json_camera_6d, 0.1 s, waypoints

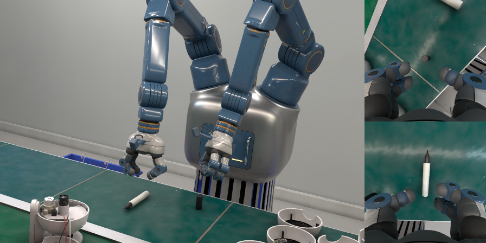R -111 143 1211, -14 98 11, -90 -17 39, 32, tips 0 -28 108, 15 26 109, -15 26 109. L 74 142 1216, -37 92 -9, -27 -1 96, 44, tips 0 34 108, 15 -33 109, -15 -33 109. Camera 1281, 9 -97 -24
{"right": {"position": [-0.111, 0.143, 1.211], "rotation": [-0.402, 0.039, -0.915, -0.904, -0.174, 0.390], "gripper": 0.032, "thumb": [0.000, -0.028, 0.108], "index": [0.015, 0.026, 0.109], "middle": [-0.015, 0.026, 0.109]}, "left": {"position": [0.074, 0.142, 1.216], "rotation": [-0.889, -0.382, -0.252, -0.268, -0.010, 0.963], "gripper": 0.044, "thumb": [0.000, 0.034, 0.108], "index": [0.015, -0.033, 0.109], "middle": [-0.015, -0.033, 0.109]}}

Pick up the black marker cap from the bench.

{"right": {"position": [-0.112, 0.148, 1.212], "rotation": [-0.402, 0.041, -0.915, -0.904, -0.174, 0.390], "gripper": 0.032, "thumb": [0.000, -0.028, 0.108], "index": [0.015, 0.026, 0.110], "middle": [-0.015, 0.026, 0.110]}, "left": {"position": [0.072, 0.147, 1.215], "rotation": [-0.889, -0.383, -0.252, -0.269, -0.009, 0.963], "gripper": 0.044, "thumb": [0.000, 0.035, 0.108], "index": [0.015, -0.032, 0.109], "middle": [-0.015, -0.032, 0.109]}}
